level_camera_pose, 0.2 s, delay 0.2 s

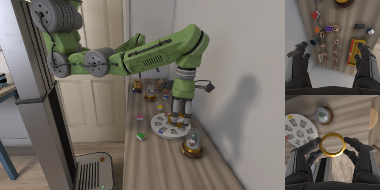R 133 288 431, -1 100 0, -17 0 -99, 56, tips 20 -36 146, 18 37 146, -18 37 146, -18 -36 146. L 55 320 1096, 30 95 9, -95 30 -4, 126, tips 18 74 147, 18 -74 147, -18 -74 147, -18 74 147. Base. Camera 1321, 1 43 90, 100 -2 0
R533572358499600500483500401056t500500500i500500500m500500500r500500500 L514580524530595509405530496126t500500500i500500500m500500500r500500500 B500500500

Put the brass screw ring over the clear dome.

R552578363500600500494500400041t499534489i500452480m500452480r500548480
